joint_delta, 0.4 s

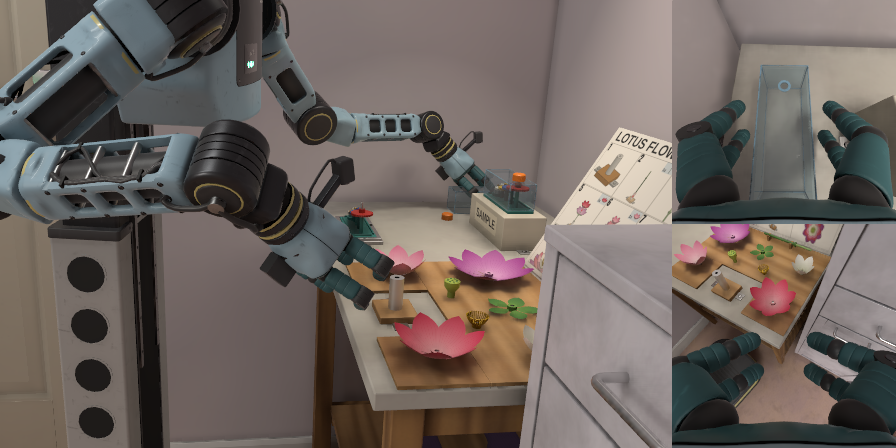R joints -51 19 47 137 86 -73 32, 298 -331 935, 56 49 -67, 66 -75 0, 41, tips 19 -28 113, 19 28 113, -19 28 113, -19 -29 113. L joints 19 32 20 57 40 -47 63, 574 591 825, 69 15 -71, 22 -98 0, 80, tips 19 48 131, 19 -48 131, -19 -48 131, -19 48 131. Torso joints 735. Base. Camera 304 -1040 1218, -5 96 -29, 100 6 4

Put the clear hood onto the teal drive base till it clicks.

R500500500500500500500499t500500500i500501500m500500500r500500500 L508496497468508522480469t500483483i500518483m500518483r500482483 B500500500
